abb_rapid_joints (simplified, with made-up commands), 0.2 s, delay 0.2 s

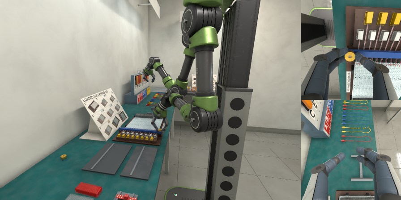R joints 35 10 127 1 -86 126, 449 -564 309, -1 -62 -78, -100 -7 7, 27, tips 0 -23 146, 12 21 146, -12 21 146. L joints -64 -18 118 -35 -79 -120, 270 -19 59, 0 0 -100, 100 -6 0, 15, tips 0 17 144, 12 -15 145, -12 -17 146. Torso joints 689. Base. Camera 141 905 481, 20 -95 -24, -98 -20 0
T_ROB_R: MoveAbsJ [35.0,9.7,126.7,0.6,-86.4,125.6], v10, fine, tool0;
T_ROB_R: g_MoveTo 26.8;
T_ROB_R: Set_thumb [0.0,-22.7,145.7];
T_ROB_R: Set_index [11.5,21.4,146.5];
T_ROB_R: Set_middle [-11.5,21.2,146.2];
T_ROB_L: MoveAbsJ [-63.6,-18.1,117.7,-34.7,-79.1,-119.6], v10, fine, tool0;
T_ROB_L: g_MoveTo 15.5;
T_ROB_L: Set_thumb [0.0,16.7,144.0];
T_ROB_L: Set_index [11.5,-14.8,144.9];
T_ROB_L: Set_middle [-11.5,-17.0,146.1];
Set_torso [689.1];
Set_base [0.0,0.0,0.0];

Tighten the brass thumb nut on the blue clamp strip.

T_ROB_R: MoveAbsJ [35.0,9.7,126.8,0.6,-86.4,125.6], v10, fine, tool0;
T_ROB_R: g_MoveTo 26.9;
T_ROB_R: Set_index [11.5,21.2,146.4];
T_ROB_R: Set_middle [-11.5,21.3,146.1];
T_ROB_L: MoveAbsJ [-62.9,-19.1,118.6,-32.0,-75.0,-126.1], v60, fine, tool0;
T_ROB_L: g_MoveTo 0.6;
T_ROB_L: Set_thumb [0.0,-7.9,131.3];
T_ROB_L: Set_index [11.5,1.0,138.1];
T_ROB_L: Set_middle [-11.5,3.7,137.3];
Set_base [-0.1,0.0,0.0];
